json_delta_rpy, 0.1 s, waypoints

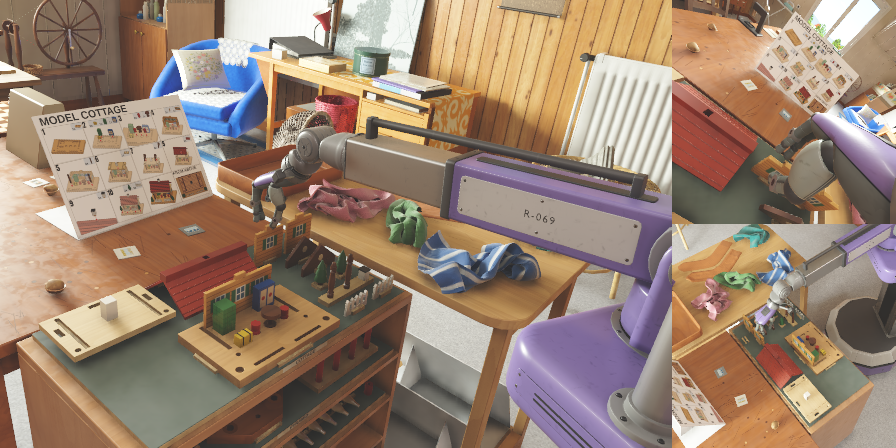R 766 317 143, 1 1 -100, 91 41 1, 27, tips 15 27 122, 24 69 123, 7 69 123, -9 31 79, -18 32 70. Base. Camera -299 714 692, 80 -42 -43, -42 -90 10

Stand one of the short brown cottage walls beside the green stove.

{"arm": {"position": {"x": 27.1, "y": -19.2, "z": -4.4}, "rotation": {"roll": -0.5, "pitch": 0.4, "yaw": -0.1}, "grip": 0.30, "thumb": {"thumb_x": 0.2, "thumb_y": 1.2, "thumb_z": -0.7}, "index": {"index_x": -0.1, "index_y": 0.5, "index_z": 0.0}, "middle": {"middle_x": -0.2, "middle_y": 0.3, "middle_z": 0.0}, "ring": {"ring_x": 0.0, "ring_y": -0.5, "ring_z": -0.5}, "little": {"little_x": 0.4, "little_y": 0.6, "little_z": 0.4}}, "base": {"forward": 0.9, "left": -0.1, "turn_left": 0.0}}
